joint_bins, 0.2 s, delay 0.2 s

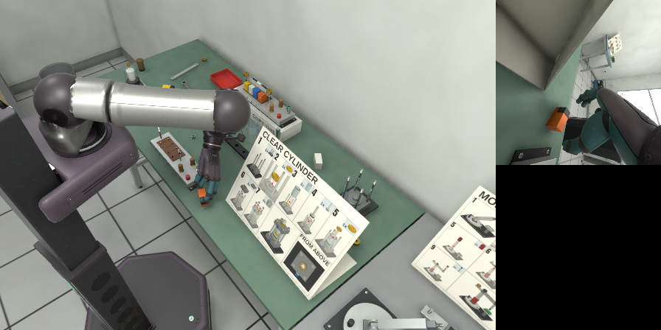R joints 54 94 47 96 98 -91 -25, 298 -127 70, -42 29 -86, -57 -82 0, 78, tips 15 0 124, 24 93 125, 7 93 125, -10 40 66, -21 39 59. Torso joints 902. Base. Camera -189 -688 1009, 52 40 -75, 61 -79 0

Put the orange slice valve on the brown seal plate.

128 128 128 128 128 128 128 208 128 128 128 128 128 128 128 128 128 128 128 128 128 128 128 128 128 128 128
